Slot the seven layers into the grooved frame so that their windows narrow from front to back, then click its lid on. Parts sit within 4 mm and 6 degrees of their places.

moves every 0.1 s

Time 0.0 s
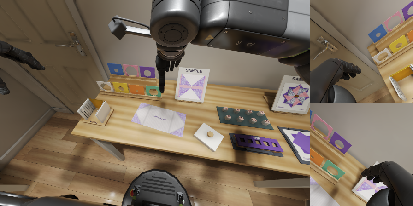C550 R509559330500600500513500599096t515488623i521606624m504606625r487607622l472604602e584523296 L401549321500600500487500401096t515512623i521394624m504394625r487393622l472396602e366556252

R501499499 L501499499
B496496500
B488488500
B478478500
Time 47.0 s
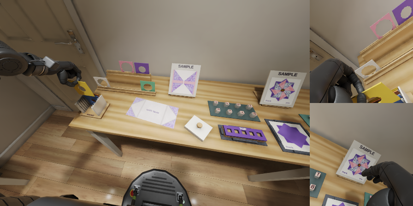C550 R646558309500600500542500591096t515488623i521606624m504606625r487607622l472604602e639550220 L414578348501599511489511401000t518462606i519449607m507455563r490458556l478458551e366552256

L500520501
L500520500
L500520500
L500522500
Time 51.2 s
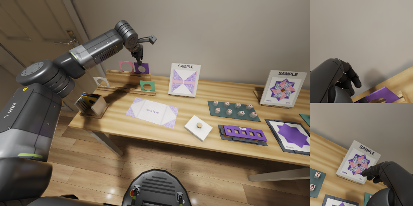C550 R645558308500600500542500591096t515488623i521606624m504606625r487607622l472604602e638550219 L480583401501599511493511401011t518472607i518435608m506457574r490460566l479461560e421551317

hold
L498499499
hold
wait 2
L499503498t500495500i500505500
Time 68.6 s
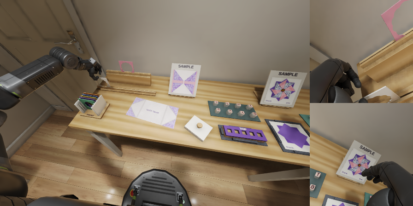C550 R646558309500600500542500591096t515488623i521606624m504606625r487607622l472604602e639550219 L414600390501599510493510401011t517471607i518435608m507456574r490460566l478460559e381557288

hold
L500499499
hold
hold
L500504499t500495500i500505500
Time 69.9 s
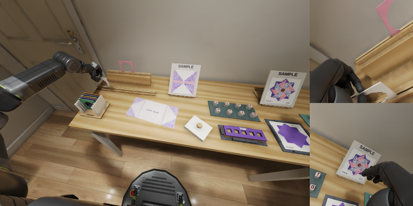C550 R646558309500600500542500591096t515488623i521606624m504606625r487607622l472604602e639550219 L414604390500599511492511401000t517464607i519447608m507456574r490460566l479461559e381558288

Lt500497499m499500501
Lt500500499i500501499
L500497500t501497498i501505497m500500499r500500499l500500499
L500487500t501493495i502509494m500500497r500500497l500500497
L500476498t501490494i502510493e499490499
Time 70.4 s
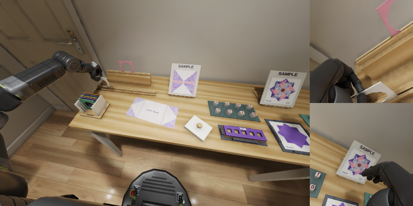C550 R646558309500600500542500591096t515488623i521606624m504606625r487607622l472604602e639550219 L414603390500599511492511401000t518462606i519449608m506456573r490460565l479461558e381558288

L499466493m500500497r500500497e496487495
L498462486t501489495i502510494m500500497r500500497l501499498e493487490
L498458475m500500497l501499498
L497457465m500500497r500500497l501499498
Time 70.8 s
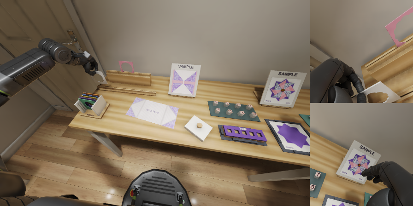C550 R646558309500600500542500591096t515488623i521606624m504606625r487607622l472604602e639550219 L413589385500599511492511401000t517462606i519449608m506456569r490460561l479460555e378553285

L497463455i502510493m500500497r500500497l500500498
L497472448500501499500
L498484443m500500497r500499497l500500498
L498493440
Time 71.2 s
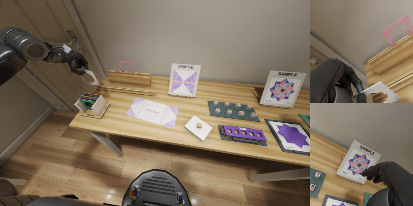C550 R646558309500600500542500591096t515488623i521606624m504606625r487607622l472604602e639550219 L413578369501599512491512401000t517462606i519449608m506456566r490460559l479460553e370551271

L499499441499502500500
L500501443m500499498r499499499l500499499
L500502453499502500500
L500502466
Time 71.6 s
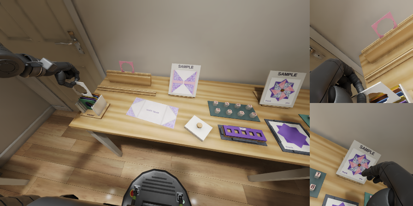C550 R646558309500600500542500591096t515488623i521606624m504606625r487607622l472604602e639550220 L412577345501599512490512401000t517462606i519449608m506455563r490459557l478459552e365552253

L500501482r500498499l500499499
hold
hold
hold
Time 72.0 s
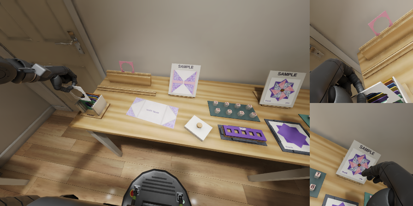C550 R646558309500600500542500591096t515488623i521606624m504606625r487607622l472604602e639550220 L412577340501599511489511401000t517462606i519449608m506455563r490457556l478458551e365552248

hold
L500507500501499500500
L500514500502499501500
L499520500502499501500
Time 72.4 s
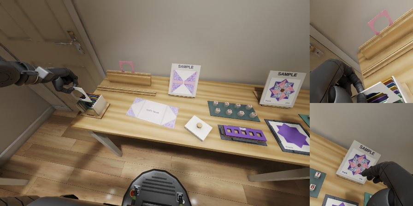C550 R646558309500600500542500591096t515488623i521606624m504606625r487607622l472604602e639550220 L412580340500599512490512401000t517462606i519449608m506455563r490457556l478458551e365552247

L500519500
L500520500e499503496
L500522500e499504497
L499526500
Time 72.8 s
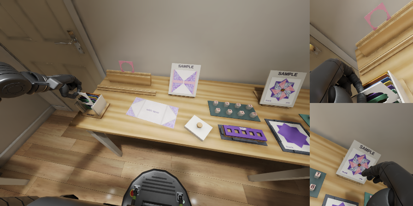C550 R646558309500600500542500591096t515488623i521606624m504606625r487607622l472604602e639550220 L412588340500599513490513401000t517462606i519449608m506455563r490457556l478458551e365553245

L500529500
L500529500
L500523500
L500513500
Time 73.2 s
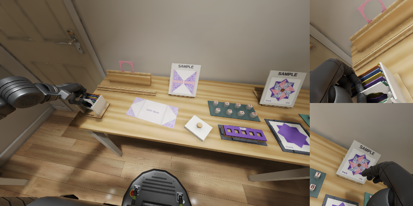C550 R646558309500600500542500591096t515488623i521606624m504606625r487607622l472604602e639550220 L412598340500599513490513401000t517462606i519449608m506455563r490457556l478458551e365553245

L500505500
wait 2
L500500500t501495497i501506496
Lt500500499i500501500
Lt500501500i500499500
L499498501t500502500i500498500
L500489501t500502500i500497500
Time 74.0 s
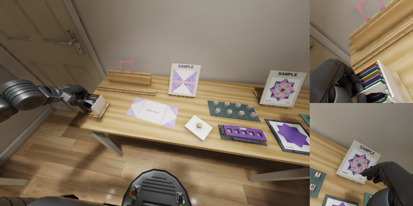C550 R646558309500600500542500591096t515488623i521606624m504606625r487607622l472604602e639550220 L412600340500599513490513401000t517463606i519448608m506455563r490457556l478458551e365553244

L503479505t500503500i500497500
L511473516t500508501i499490500m500501504r500501504l500501503
L520475529500499500500t500509501i498488499m500501506
L527481540499499500500t500506501m500500506r500502507l501502506
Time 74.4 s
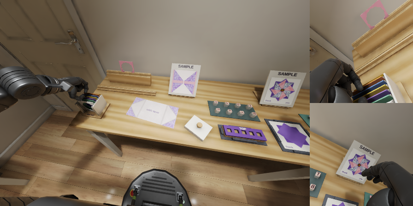C550 R646558309500600500542500591096t515488623i521606624m504606625r487607622l472604602e639550220 L416591346500599513490513401008t517470607i518439608m506456566r490458559l478459553e366553253

L531487545t500501500m500500506l500501503
L532490547t500499499i500499500m500500505r500499503l500500503e519497558
L532491546m500501504r500500502l500500502e523495555
L531490545500499500500r500500502
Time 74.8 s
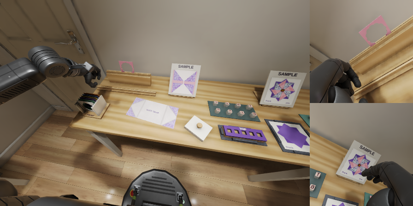C550 R646558309500600500542500591096t515488623i521606624m504606625r487607622l472604602e639550219 L429587363500599512491512401011t517471606i517434608m506456573r490458563l478460557e373552275

L532491545
L532490545m500500501l501500501
L532490546r500501501
L532491546500499499500
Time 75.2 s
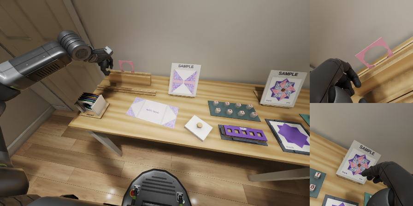C550 R646558308500600500542500591096t515488623i521606624m504606625r487607622l472604602e639550219 L442583381500599511492511401011t517471606i518434608m506457574r490459565l479460559e386550294

L531491545l500501501e541493538
L528493545e543492535
L524496544
L516502537
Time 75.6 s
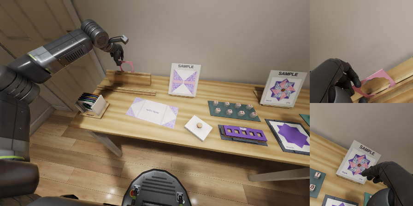C550 R646558308500600500542500591096t515488623i521606624m504606625r487607622l472604602e639550219 L453581399501599510493510401011t517471606i518434608m506457574r490460566l478461559e402548309

L507505526
L500504514
hold
hold
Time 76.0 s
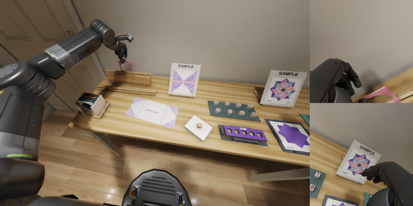C550 R645558308500600500542500591096t515488623i521606624m504606625r487607622l472604602e639550219 L456583407501599511493511401011t517471606i518434608m506457574r490460566l478461560e409549312

hold
L499500499
hold
hold
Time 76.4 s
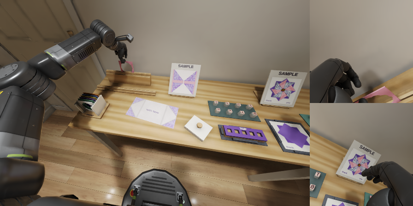C550 R646558308500600500542500591096t515488623i521606624m504606625r487607622l472604602e639550219 L456583407501599511493511401011t517471606i518434608m506457574r490460566l478461560e409549312

L498499498
hold
hold
L498499499
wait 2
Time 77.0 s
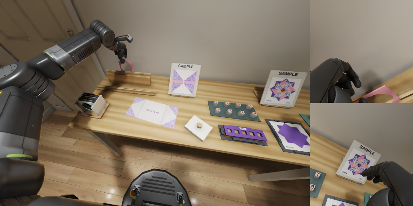C550 R646558308500600500542500591096t515488623i521606624m504606625r487607622l472604602e639550219 L455583406501599511493511401011t517471606i518434608m506457574r490460566l478461560e408549312

L499503500t500495500i500505500
L499508500500501500500
L499510500i500505500
L499508499i500505500
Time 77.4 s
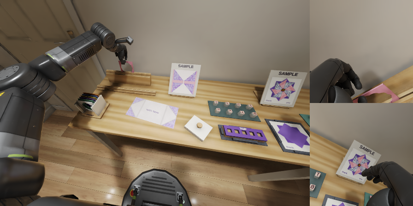C550 R646558308500600500542500591096t515488623i521606624m504606625r487607622l472604602e639550219 L455585407501599511492511401005t517467606i518438608m506457574r490460566l478461560e408550312

L499504499i500505500
Lt500499500i500505500
Lt500498500i500505500
Lt500497500i500505500
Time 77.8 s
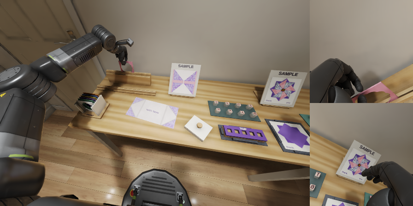C550 R646558308500600500542500591096t515488623i521606624m504606625r487607622l472604602e639550219 L455587407501599511492511401000t517465606i519444608m506457574r490460566l478461560e408551312

Lt500497500i500505499
Lt500497500i500503499
Lt500497500
L499497499t500500499i500502499
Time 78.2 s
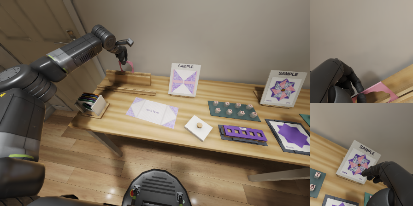C550 R646558308500600500542500591096t515488623i521606624m504606625r487607622l472604602e639550219 L455587407501599511492511401000t517462607i519448608m506457574r490460566l478461560e408551312

L499488499t501496497i501506497m500500498r500500498l501500498
L499479497t501492495i502510494m500500497r500500497
L498473490t501491495i502509494m500500497l501500497
L497475480t501489495i502510494m500500497r500500497e487488492
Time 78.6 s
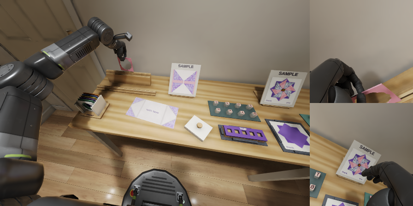C550 R646558308500600500542500591096t515488623i521606624m504606625r487607622l472604602e638550219 L455581405501599511492511401000t517462605i520450607m507457571r490460564l479461557e408548311

L493482466m500500497r500500497l501500497e474490483
L489491454t502490495m500500497r500500497
L481497449m500500497r500500497l500500498
L474500451m500500497r500500497l500500498
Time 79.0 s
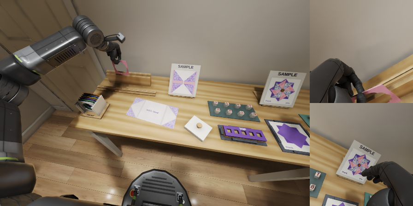C550 R646558309500600500542500591096t515488623i521606624m504606625r487607622l472604602e639550219 L450576388501599512492512401000t517461606i520450607m507457567r490460560l479461554e395547304

L468500454499501500500
L466500456m500500497r500499498l500499498
L465500456
L465501455499501500500
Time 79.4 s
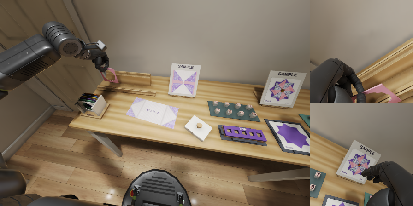C550 R646558309500600500542500591096t515488623i521606624m504606625r487607622l472604602e639550219 L437576370501599512491512401000t517461606i520450607m507457564r491460558l479460552e381549289

L465500455m500499499r499499499l500499499
L466501456
L466500456499501500500
L466501456m500499499r500498499l500499499
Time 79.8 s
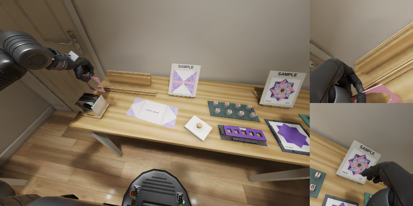C550 R646558309500600500542500591096t515488623i521606624m504606625r487607622l472604602e639550219 L424577353501599511490511401000t517461606i520450607m507456563r490459557l478459551e370551270

L467500458
L470500461
L476500469500501500500
L483500478e495505470
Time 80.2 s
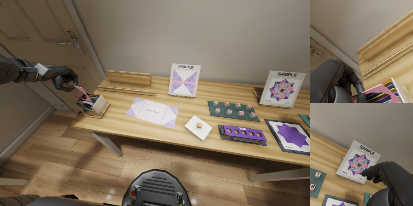C550 R646558309500600500542500591096t515488623i521606624m504606625r487607622l472604602e639550220 L413577339501599512489512401000t517461606i520450607m507455563r490457556l478458551e365552250

L490500489e498505485
hold
hold
L500500501499500500500
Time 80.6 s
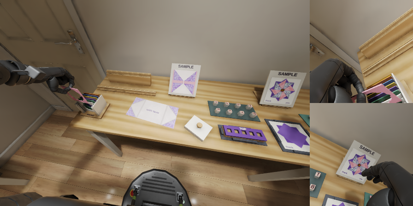C550 R646558309500600500542500591096t515488623i521606624m504606625r487607622l472604602e639550220 L411577337501599511489511401000t517461606i520450607m507455563r490457556l478458551e365553245

hold
hold
L500503500501498500500
L500506500501495500500
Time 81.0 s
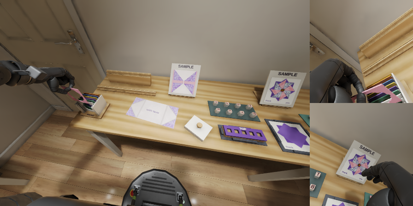C550 R646558309500600500542500591096t515488623i521606624m504606625r487607622l472604602e639550220 L411578337501599511490512401000t517461606i520450607m507455563r490457556l478458551e365553245

L500510499502494500500
L500511499502494500500
L500514499501496500500
L499517500
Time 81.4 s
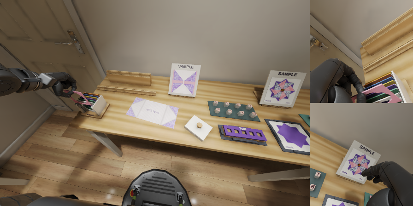C550 R646558309500600500542500591096t515488623i521606624m504606625r487607622l472604602e639550220 L411582336500599513497513401000t517461606i520450607m507455563r490457556l478458551e365553244

L499520501500499500500
L499522501
L500527500
L500530500
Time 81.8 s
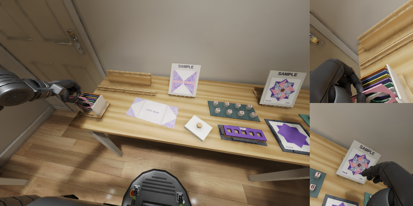C550 R646558309500600500542500591096t515488623i521606624m504606625r487607622l472604602e639550220 L411592337500599513498513401000t517461605i520450607m507455563r490457556l478458551e364553242

L500529500
L500525499
L500516499
hold
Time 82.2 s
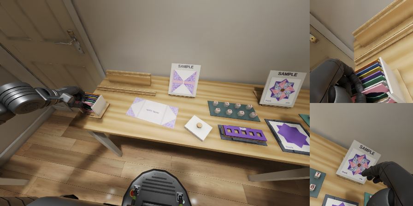C550 R646558309500600500542500591096t515488623i521606624m504606625r487607622l472604602e639550219 L411600337500599513498513401000t517461605i520450607m507455563r490457556l478458551e364553242

L499501499
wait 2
L499500499t502495497i501505497
L499501499t500500499i500501500
Lt500501500i500499500
L499499499t500502500i500499500
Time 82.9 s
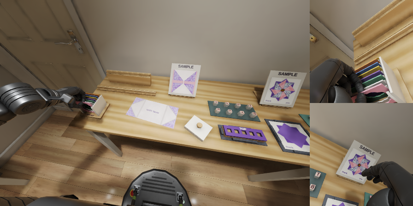C550 R646558309500600500542500591096t515488623i521606624m504606625r487607622l472604602e639550220 L411600337500599513498513401000t517462605i520449608m507455563r490457556l478458551e364553242

L500491499t500502500i500499500
L501483500t500503500i500498500
L504473499t500508501i499488499m500501504r500500503l500501503
L510467499t500509501i498487500m500501506r500501504
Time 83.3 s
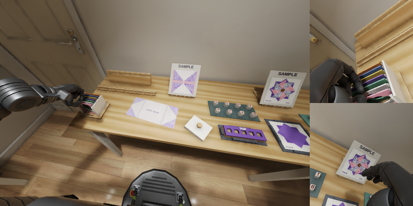C550 R646558309500600500542500591096t515488623i521606624m504606625r487607622l472604602e639550220 L412595336500599513498513401001t517466606i519445608m507455563r490457556l478458551e365553242

L520469497r500502507l501502506
L527476496t500502500m500500506l500501503
L526487496m500500506r500499503
L520493498r500500502l500500502
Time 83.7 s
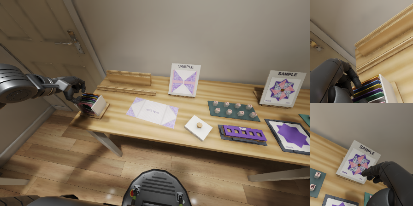C550 R646558309500600500542500591096t515488623i521606624m504606625r487607622l472604602e639550220 L421585335500599513498513401012t517472606i518435608m507456571r490459563l478460556e365553248

L511497499r500500502
Lr500501503
Lr500501501l501500502
Lr500501501
hold
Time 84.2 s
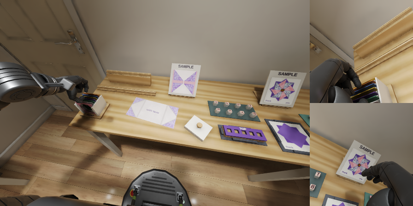C550 R646558309500600500542500591096t515488623i521606624m504606625r487607622l472604602e639550220 L424584334500599513498513401011t517472606i518435608m507456574r490460566l479460558e365552251

Ll500501501
hold
L500500501
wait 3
Lt500501501i500499502m499500501
Lt501506509i499491511m499500512
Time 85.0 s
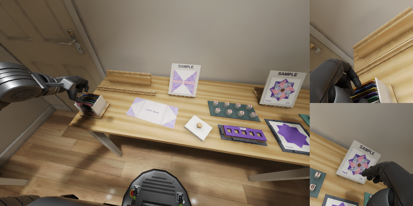C550 R646558309500600500542500591096t515488623i521606624m504606625r487607622l472604602e639550220 L424584335500599513498513401012t517472606i518434608m506456574r490460566l479461560e365552251

Lt501521517i500476517m498486535
L500499501t501530517i503468514m499464547
Lt499530509i506472505m501442538
Lt498520500i506485499m502456517
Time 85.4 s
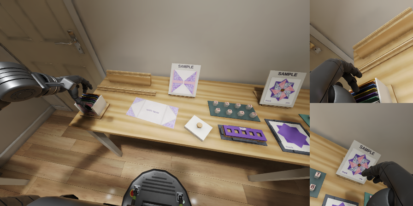C550 R646558309500600500542500591096t515488623i521606624m504606625r487607622l472604602e639550220 L424584335500599513498513401074t518501626i520401626m505424623r490460566l479461560e365552251

Lt497511498i504494499m501473502
Li502497499m500488499
hold
hold
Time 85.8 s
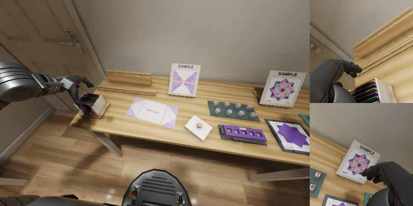C550 R646558309500600500542500591096t515488623i521606624m504606625r487607622l472604602e639550220 L424584335500599513498513401096t515511623i524395624m506396625r490460566l479461560e365552251

hold
hold
L509501498500504500500t500491501i500508501m500504499
L519502497500508500500t500486502i500513502m500509500
L532502495499512501500t500484501i500515501m500512500
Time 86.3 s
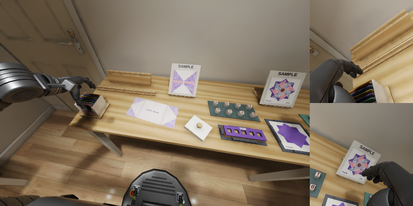C550 R646558309500600500542500591096t515488623i521606624m504606625r487607622l472604602e639550220 L427585334500599513493513401089t515504624i524402625m506398625r490460566l479461560e365552253

L540502494499515501500t500487500i500512500m500513500
L546503493498517501500t500489500i500510500m500512500
L546504493498518501500t500489500i500511500m500512500
L547504492498519501500t500493500i500510500m500512500e510495534
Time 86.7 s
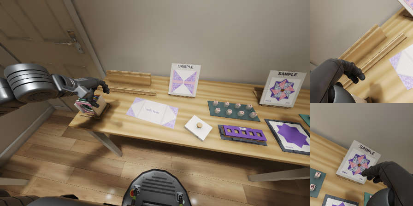C550 R646558309500600500542500591096t515488623i521606624m504606625r487607622l472604602e639550220 L444586331501599511471511405059t515489625i524416626m506414625r490460566l479461560e368552264

L548503492499519501500i500504500m500505500
L548503492499518501500t500497500i500503500m500505500
L548504492499518501500i500502500m500501500
L547504492499518501500t500491499i499506499m500505499r500499498l500499498
